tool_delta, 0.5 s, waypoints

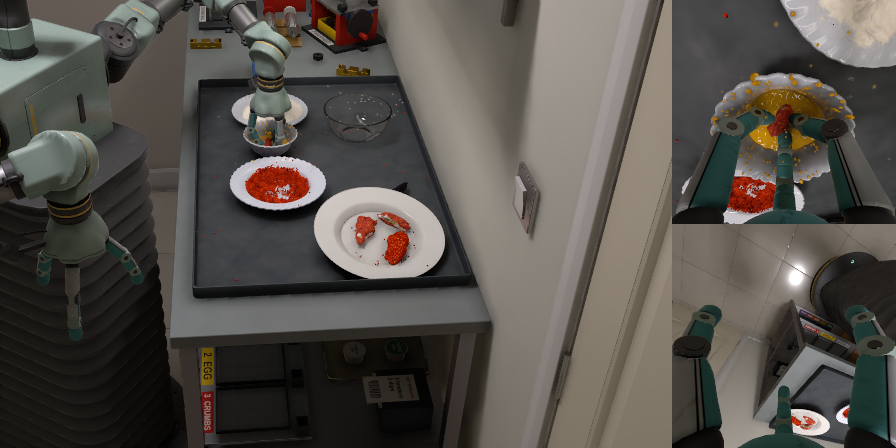R -348 879 1016, 0 100 0, -6 0 100, 142, tips 0 -82 147, 71 41 147, -71 41 147. L -118 1081 1810, 0 100 0, 49 0 87, 13, tips 0 12 147, 16 -9 148, -12 -5 147. Base. Camera 1108, 2 59 81, 100 -3 0

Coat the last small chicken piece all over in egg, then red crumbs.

R500500500500500500500t500499500 L492484445500500500487t500496498i492505497m507503497 B500500500
